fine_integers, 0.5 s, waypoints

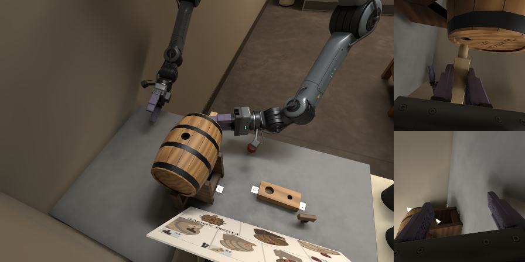R 485 -41 874, 79 55 -28, -5 -40 -92, 94. L 360 204 934, 80 -60 0, 0 1 100, 24. Base. Camera 645 580 1455, -33 -56 -76, -80 59 -9
48485,-4052,87404,-18397,6313,-8693,9400,36030,20397,93394,14415,7288,7195,2351,0,0,0

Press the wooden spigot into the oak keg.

48498,-4063,87412,-18401,6286,-8681,9400,36421,20561,93285,14437,7318,7277,0,0,-2,0
